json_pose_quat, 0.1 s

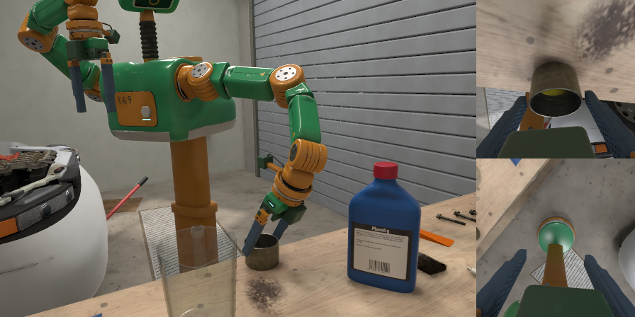R 277 30 339, 0 0 -100, 0 -100 0, 80. L 200 377 50, -18 -47 -87, 94 -34 0, 80. Camera 813 649 382, -86 -45 -22, -45 89 -5
{"right": {"position": [0.277, 0.030, 0.339], "rotation": [0.000, -1.000, 0.000, 0.000], "gripper": 0.080}, "left": {"position": [0.200, 0.377, 0.050], "rotation": [0.146, 0.791, 0.554, -0.213], "gripper": 0.080}}

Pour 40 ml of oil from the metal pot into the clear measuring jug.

{"right": {"rotation": [0.001, -1.000, 0.000, 0.000]}, "left": {"position": [0.198, 0.373, 0.036], "rotation": [0.145, 0.792, 0.554, -0.212]}}
